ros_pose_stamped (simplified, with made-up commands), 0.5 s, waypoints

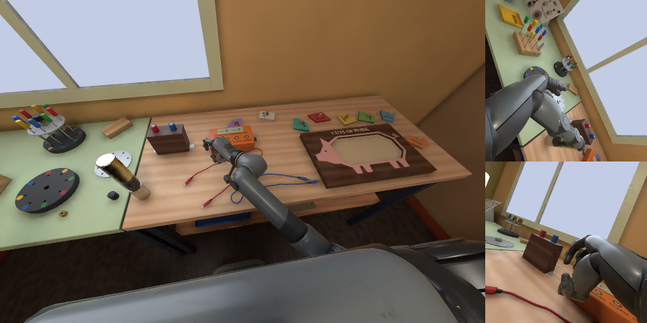R 566 56 90, 42 56 -71, 70 30 65, 8, tips 17 29 107, 25 63 109, 6 44 75, -13 40 67. L 321 515 358, 77 -61 -18, -50 -76 41, 96, tips 17 13 122, 29 -106 123, 6 -107 125, -18 -107 121. Base. Head -9 53. Camera 123 -11 601, 59 -9 -80, -16 -99 0
right_pose: {position: {x: 0.5655, y: 0.0563, z: 0.0901}, orientation: {x: 0.457, y: 0.804, z: 0.378, w: 0.048}}
right_gripper: {position: 0.0085}
right_thumb: {thumb_x: 0.0171, thumb_y: 0.0287, thumb_z: 0.1072}
right_index: {index_x: 0.0255, index_y: 0.0635, index_z: 0.1092}
right_middle: {middle_x: 0.0056, middle_y: 0.0439, middle_z: 0.0751}
right_ring: {ring_x: -0.0131, ring_y: 0.0403, ring_z: 0.0668}
left_pose: {position: {x: 0.3214, y: 0.5149, z: 0.3580}, orientation: {x: 0.762, y: -0.090, z: 0.546, w: 0.336}}
left_gripper: {position: 0.0960}
left_thumb: {thumb_x: 0.0169, thumb_y: 0.0126, thumb_z: 0.1220}
left_index: {index_x: 0.0291, index_y: -0.1059, index_z: 0.1235}
left_middle: {middle_x: 0.0056, middle_y: -0.1069, middle_z: 0.1246}
left_ring: {ring_x: -0.0180, ring_y: -0.1070, ring_z: 0.1210}
base: {forward: 0.0000, left: 0.0000, turn_left: 0.000}
head: {pan: -0.157, tilt: 0.932}

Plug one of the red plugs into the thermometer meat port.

right_pose: {position: {x: 0.5197, y: 0.1247, z: 0.0393}, orientation: {x: 0.477, y: 0.822, z: 0.141, w: -0.278}}
right_gripper: {position: 0.0087}
right_thumb: {thumb_x: 0.0175, thumb_y: 0.0282, thumb_z: 0.1076}
right_index: {index_x: 0.0254, index_y: 0.0636, index_z: 0.1091}
right_middle: {middle_x: 0.0056, middle_y: 0.0439, middle_z: 0.0747}
right_ring: {ring_x: -0.0131, ring_y: 0.0403, ring_z: 0.0664}
left_pose: {position: {x: 0.3218, y: 0.5145, z: 0.3578}, orientation: {x: 0.762, y: -0.090, z: 0.546, w: 0.336}}
